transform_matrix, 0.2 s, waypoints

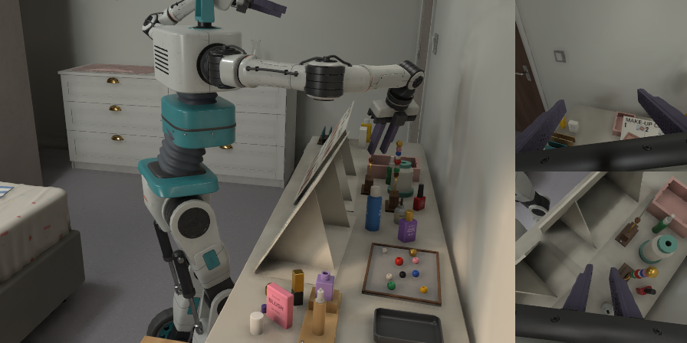R 486 -339 205, 3 43 -90, 100 -8 0, 30. L 444 255 570, 89 -35 -29, -32 -93 14, 128. Base. Camera -429 -1552 640, 38 87 -33, 92 -40 1
right matrix: 0.069 0.997 0.030 0.486 0.898 -0.075 0.434 -0.339 0.435 -0.003 -0.900 0.205; gripper: 0.030
left matrix: 0.322 -0.325 0.889 0.444 0.035 -0.935 -0.354 0.255 0.946 0.145 -0.290 0.570; gripper: 0.128
base: 0.000 0.000 0.000

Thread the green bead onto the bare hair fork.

right matrix: 0.146 0.988 0.042 0.461 0.902 -0.150 0.406 -0.382 0.407 -0.021 -0.913 0.193
left matrix: 0.323 -0.323 0.890 0.444 0.035 -0.935 -0.353 0.254 0.946 0.145 -0.291 0.570
